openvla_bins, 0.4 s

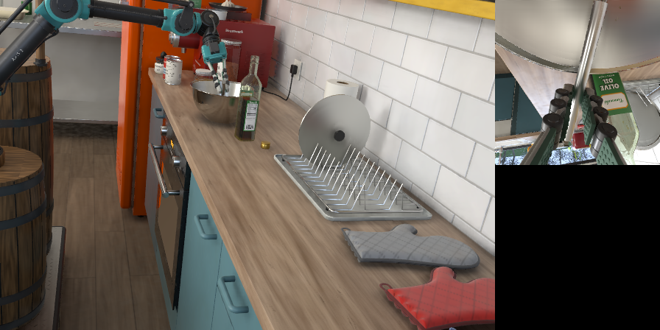R -86 -272 1819, 23 93 -27, 97 -21 11, 12. Camera 1469, 13 -93 -35

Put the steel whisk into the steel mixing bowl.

128 128 128 128 128 128 74
